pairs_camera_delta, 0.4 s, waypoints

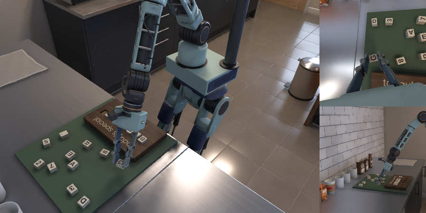R -133 181 912, -22 95 23, -89 -30 34, 29. Base. Camera 806, 1 -76 -65

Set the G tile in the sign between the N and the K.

position x=-19 y=-74 z=+44 rotation rx=-0.1 ry=+27.0 rz=+23.0 grip=-8
